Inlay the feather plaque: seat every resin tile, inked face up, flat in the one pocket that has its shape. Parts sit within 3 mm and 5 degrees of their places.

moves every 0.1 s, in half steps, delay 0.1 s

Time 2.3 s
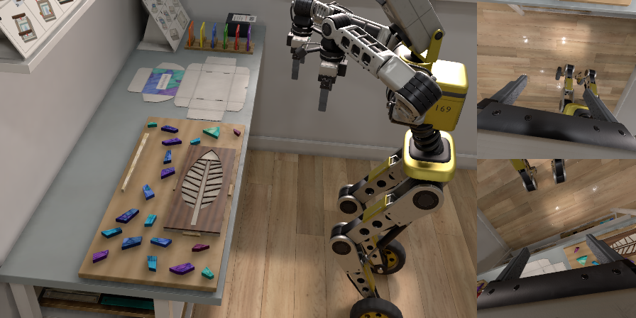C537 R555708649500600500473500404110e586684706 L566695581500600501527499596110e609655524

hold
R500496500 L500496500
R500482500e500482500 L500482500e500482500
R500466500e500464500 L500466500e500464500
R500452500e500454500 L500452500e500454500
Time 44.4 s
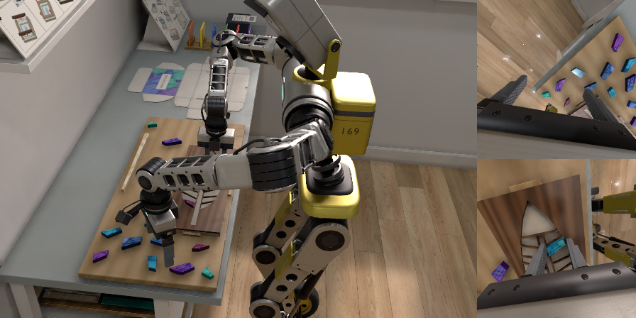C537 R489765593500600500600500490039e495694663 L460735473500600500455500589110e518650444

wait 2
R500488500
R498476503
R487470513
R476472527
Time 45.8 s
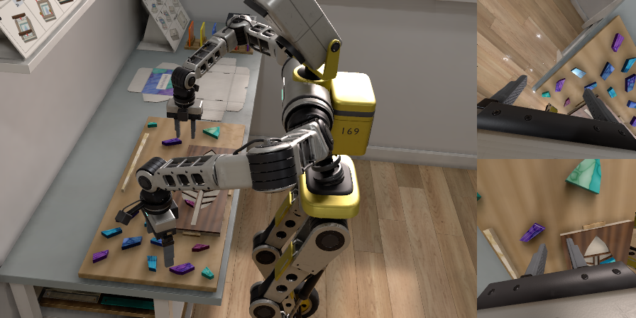C537 R458757625501600500600499491039e506685676 L460735473500600500455500589110e518650444

R419502588
R420504587
R423506582
R430510574
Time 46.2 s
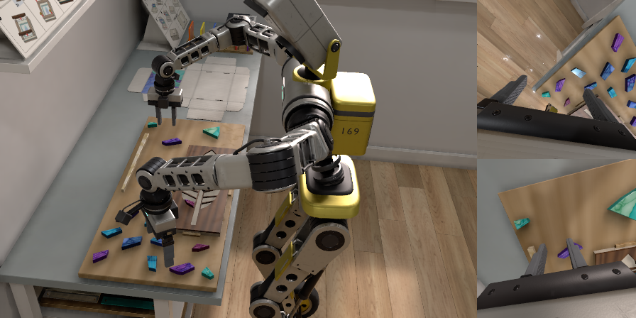C537 R441758644501600500600499491039e504686674 L460735473500600500455500589110e518650444

R442514558
R455518545
R472520530
R485518517
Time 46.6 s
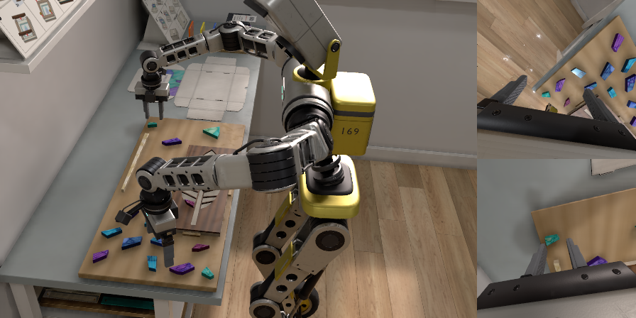C537 R431761654501600500600499491039e499689669 L460735473500600500455500589110e518650444

R494516506
R497514501
R498510499
R498506499
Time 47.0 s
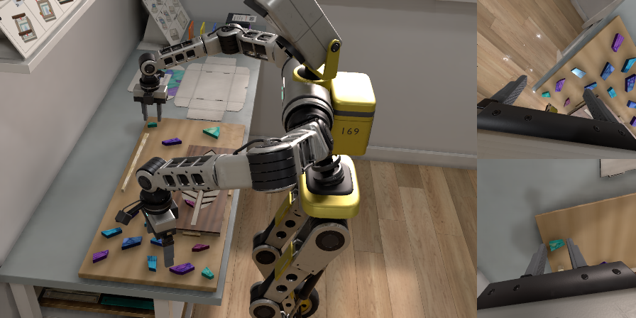C537 R430764655500600500600500491039e499690668 L460735473500600500455500589110e518650444

hold
hold
hold
R502508501
R503514502
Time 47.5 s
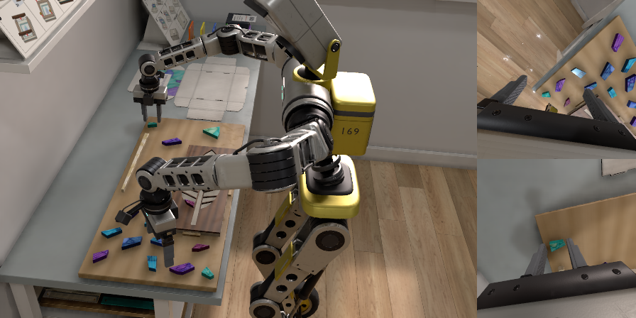C537 R430765655500600500600500491039e498690668 L460735473500600500455500589110e518650444

R502516501e501500498
R500514500499502502500
R500510500
R502506501500500500500
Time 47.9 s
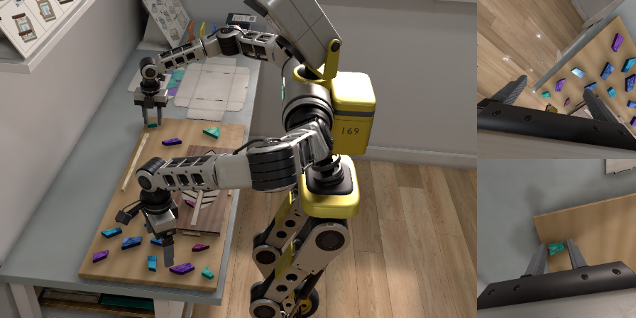C537 R431768655500600500600500490039e498691667 L460735473500600500455500589110e518650444

R500502500
hold
hold
R500500500500500500490
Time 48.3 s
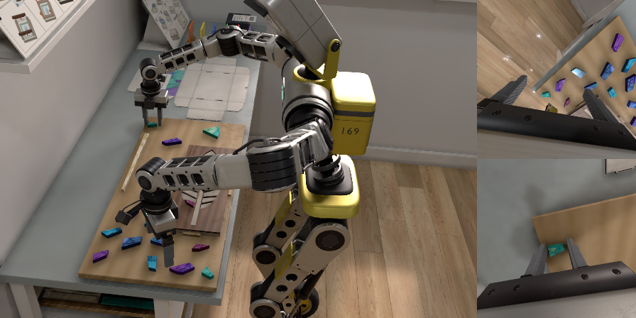C537 R431768655500600500600500491039e498691667 L460735473500600500455500589110e518650444

hold
hold
hold
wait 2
R500484500
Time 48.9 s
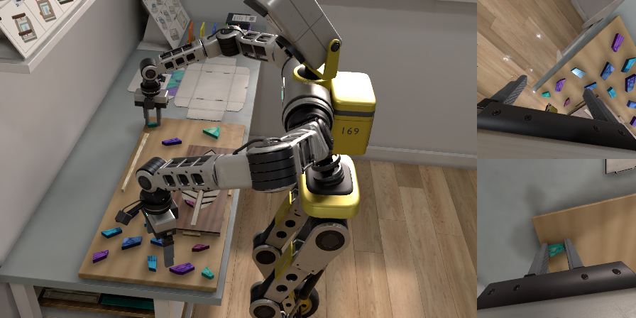C537 R431768655500600500600500491031e498691667 L460735473500600500455500589110e518650444

R501468498
R513460487
R530464471
R551470452
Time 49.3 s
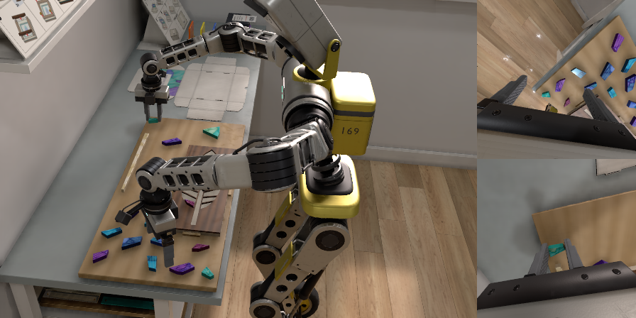C537 R434761652499600500600500491031e501688671 L460735473500600500455500589110e518650444

R570478433
R586486419e531482529
R594492410 Le500500500
R598496408
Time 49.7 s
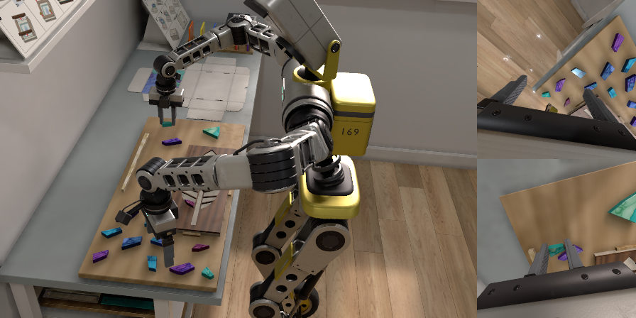C537 R451758636499600500600501491031e508684677 L460735473500600500455500589110e519651444

R597498405
R599506406
R596504407
R593504412
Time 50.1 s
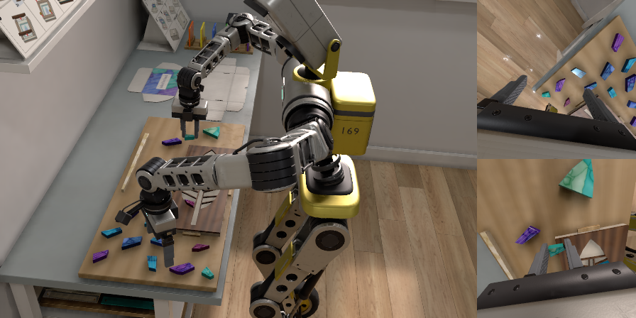C537 R471758616499600500600501491031e507685677 L460735473500600500455500589110e518650444

R585506421
R567508434
R551510449
R535510467
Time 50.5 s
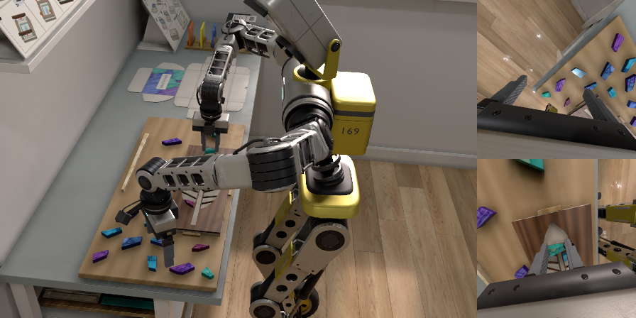C537 R487759602500600500600500491031e501689671 L460735473500600500455500589110e518650444

R521510482500498500500
R508510491
R502508497
R500506500
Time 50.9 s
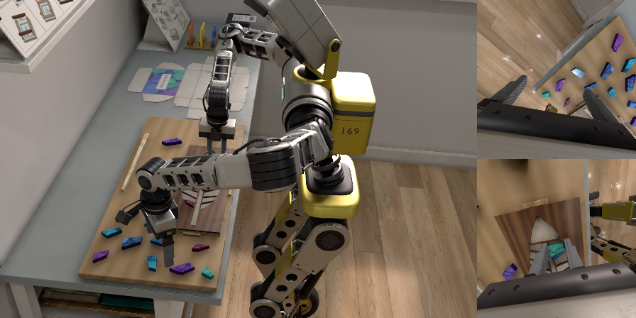C537 R489761600499600500600501491031e500690669 L460735473500600500455500589110e518650444

hold
R499502502
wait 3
R500502500
R500506500
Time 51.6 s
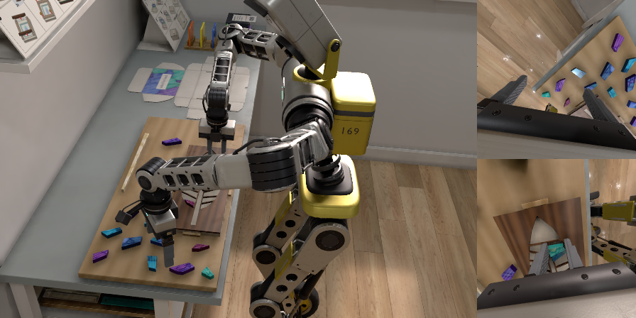C537 R489762600500600500600500492031e500691669 L460735473500600500455500589110e518650444

R500510500
R500512500
R498512499
R498510499
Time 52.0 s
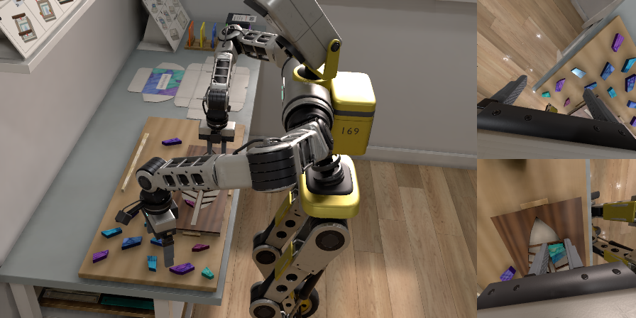C537 R489764600500600500600500492031e500692669 L460735473500600500455500589110e518650444

R500508500
R500506500
R500504500500500500504
hold
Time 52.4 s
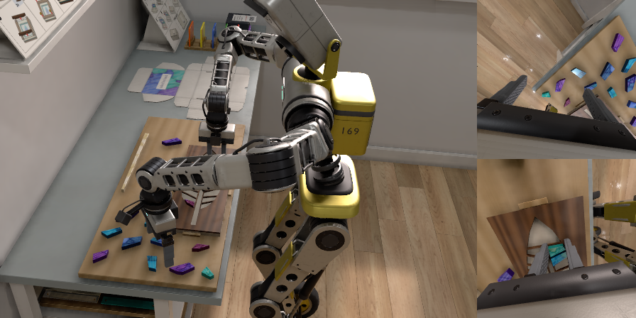C537 R489765600500600500600500492031e500693669 L460735473500600500455500589110e518650444

hold
hold
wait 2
R500488500
R501476503
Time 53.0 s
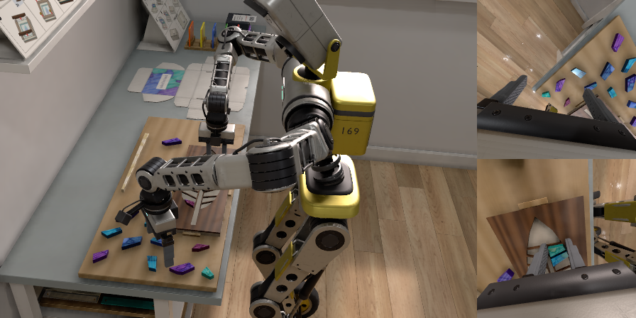C537 R489765600500600500600500492035e500692669 L460735473500600500455500589110e518650444

R497470517
R496472537500498500500
R492478561500496500500
R489482585500494500532
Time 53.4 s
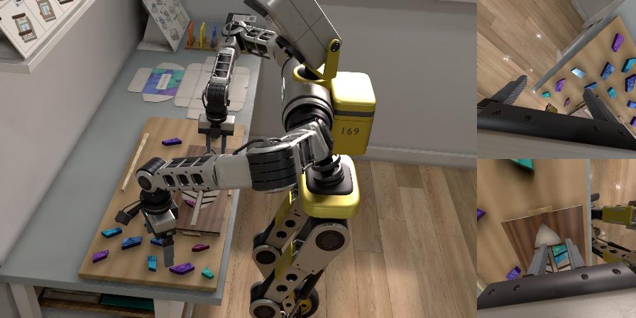C537 R488759607499600500600501493035e506688675 L460735473500600500455500589110e518650444

R486490602501492498500
R486496609501492498500
R487504607500492500500
R488510599500492500500
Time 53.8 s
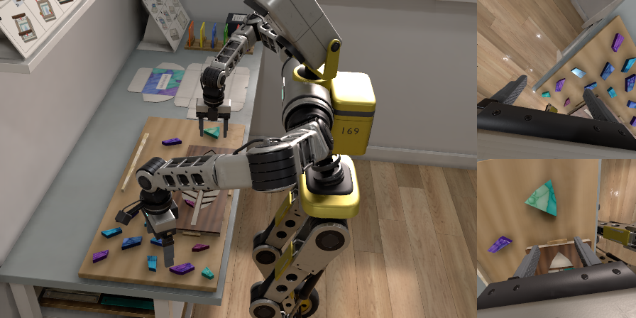C537 R485758629500600500600500499067e525684687 L460735473500600500455500589110e518650444

R490514581500494500500
R491518563500496500500
R495518542
R497518524503498499500
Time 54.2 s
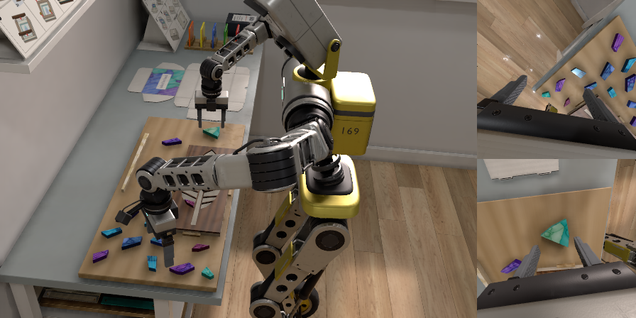C537 R483761644500600499600500502067e534684690 L460735473500600500455500589110e518650444

R499516509
R499514502500500500500
R500508500
R500504500
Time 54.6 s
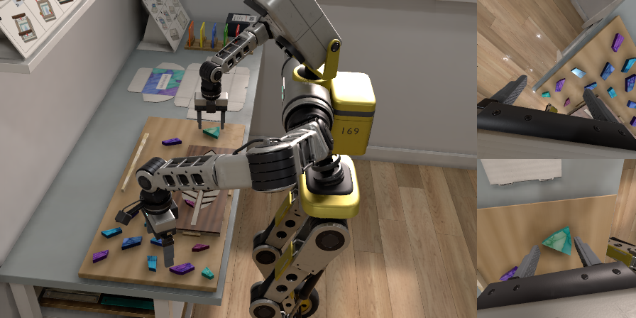C537 R483764645500600500600500502067e534684689 L460735473500600500455500589110e518650444

hold
R500502500
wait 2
R501508498
R501514498e491494499
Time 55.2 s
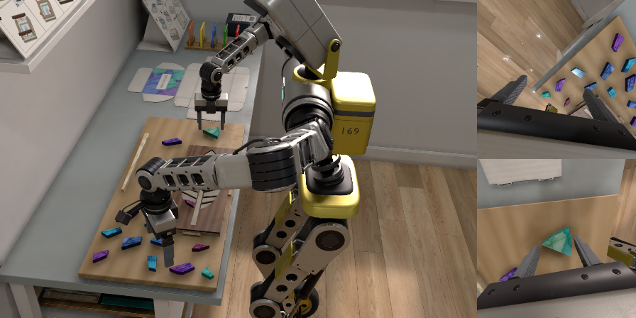C537 R483765645500600500600500502067e534685689 L460735473500600500455500589110e518650444

R501516498e492500497
R498512499e497500501
R502510501
R500506500
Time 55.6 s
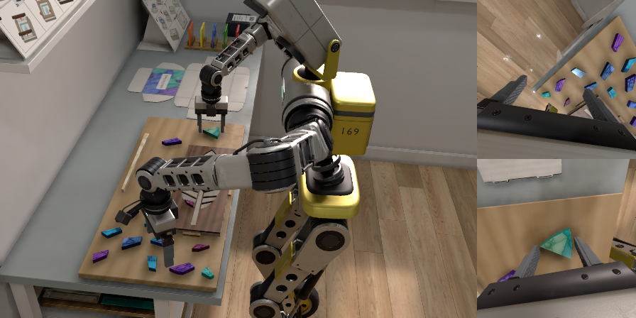C537 R483768644500600500600500502067e532685689 L460735473500600500455500589110e518650444

hold
R500502500
R500500500500500500491
R500500500
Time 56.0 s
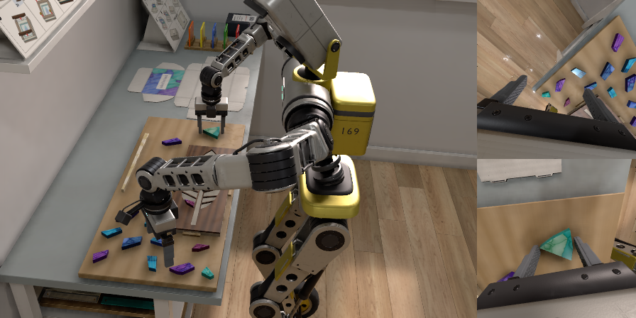C537 R483768644500600500600500502066e532685689 L460735473500600500455500589110e518650444

hold
hold
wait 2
R500484500
R499468497500498500500
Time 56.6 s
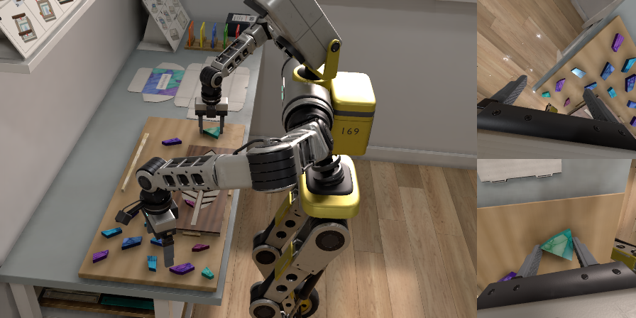C537 R483767644500600500600500502060e532684689 L460735473500600500455500589110e518650444

R500460486500494500500
R500464469500488500500
R498470447500478500500
R496478427500470500500
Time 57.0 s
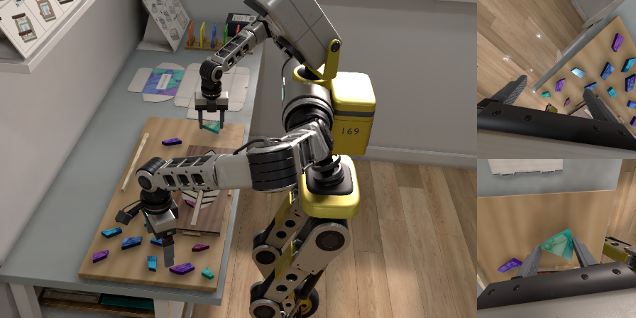C537 R483759638500600500599500512060e530683688 L460735473500600500455500589110e518650444

R497486411500466500500
R495492402500464500500
R497500404500462500500e414502456
R497506414500466500500
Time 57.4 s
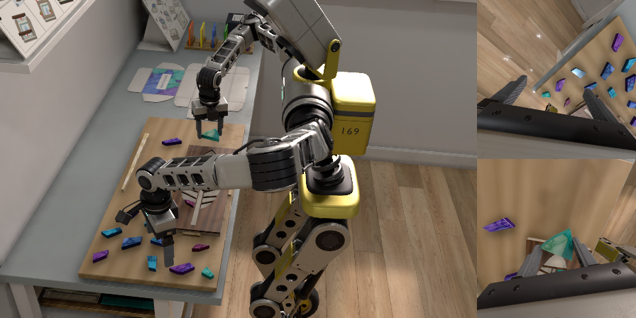C537 R482758618500600500593500538060e513684681 L460735473500600500455500589110e518650444

R498508431500472500500
R498510447498478499500
R499510464498486499500
R499510478497492501500
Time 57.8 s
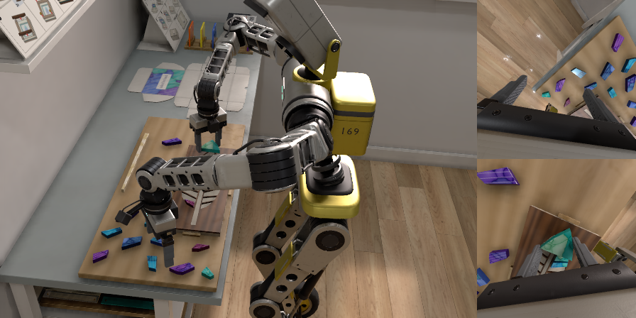C537 R482760606501600500585499553060e503686673 L460735473500600500455500589110e518650444

R498508492
R498506499
R500504500
R502504501
